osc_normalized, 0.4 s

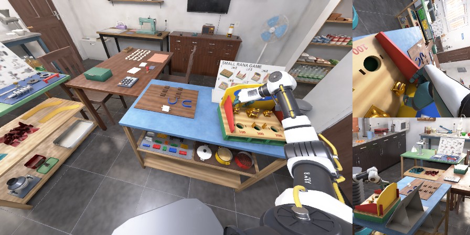R 518 -560 931, 38 -20 -90, 38 93 -5, 24, tips 15 20 124, 15 74 125, 6 43 74, -10 41 66, -21 39 59. Base. Head -17 41. Camera 117 -31 1375, 66 -22 -72, -30 -95 2

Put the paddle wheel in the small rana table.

[-0.015, 0.037, 0.181, 0.051, 0.087, -0.118, 0.47, 0.000, 0.000, 0.000, 0.001, 0.008, 0.000, 0.000, 0.000, 0.000, 0.000, -0.006, 0.000, 0.000, 0.000, 0.000, 0.000, 0.000, 0.000, 0.000, 0.000]
